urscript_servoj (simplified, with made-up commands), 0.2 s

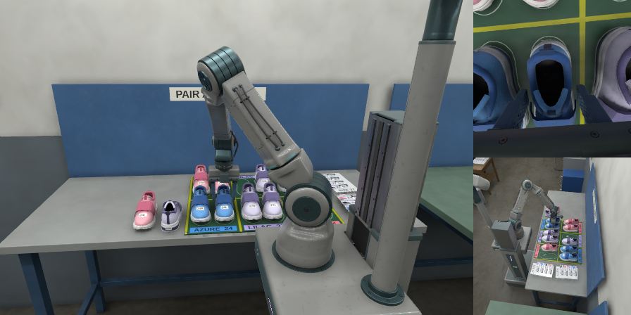R joints 22 35 -49 123 43 40 -11, 253 -363 61, 1 0 -100, -100 0 -1, 64. Torso joints 488. Base. Camera 304 646 585, -9 -94 -34, -100 9 1
servoj([0.3863, 0.6134, -0.8564, 2.1554, 0.7577, 0.7012, -0.1974])
rq_move(107)
set_torso([0.488])
set_base([0.000, 0.000, 0.0000])

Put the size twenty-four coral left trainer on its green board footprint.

servoj([0.2748, 0.5472, -0.9516, 2.1125, 0.6466, 0.7977, -0.0646])
rq_move(88)
